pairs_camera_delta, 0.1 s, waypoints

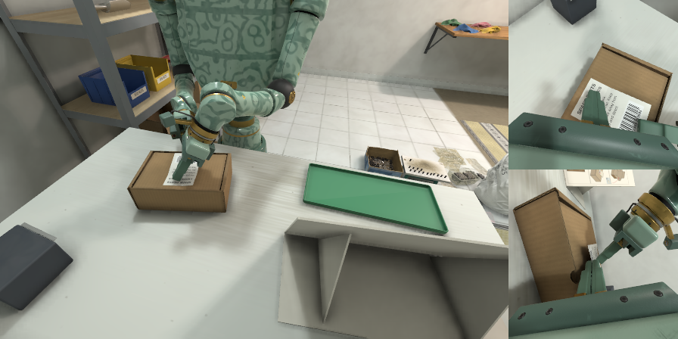R -188 -47 649, 22 79 -58, 1 -59 -80, 0. L -193 14 581, -54 76 35, -25 -55 80, 0. Base. Camera 1297, 1 -75 -66

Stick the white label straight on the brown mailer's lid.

R: position x=+0 y=-1 z=-2 rotation rx=+0.1 ry=-0.2 rz=+0.1 grip=+12 | L: position x=+1 y=+5 z=+4 rotation rx=+0.0 ry=+0.3 rz=-0.5 | base forward=-1 left=+0 turn_left=+0.0
